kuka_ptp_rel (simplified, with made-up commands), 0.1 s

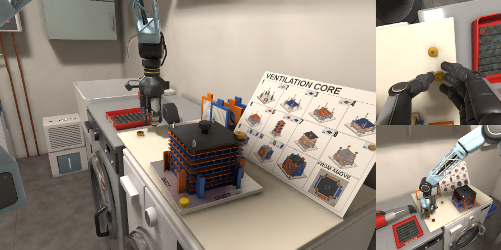R joints 7 43 31 103 -31 43 -19, 705 179 68, 0 0 -100, 51 86 0, 21, tips 0 -21 175, 30 14 176, 0 23 179, -30 14 176. Torso joints 528. Base. Camera 92 -519 402, 71 60 -36, 65 -76 3

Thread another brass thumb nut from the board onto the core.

PTP_REL {A1 2.66, A2 -1.25, A3 1.91, A4 1.52, A5 -0.53, A6 0.43, A7 -5.68}
GRIP(5.8)
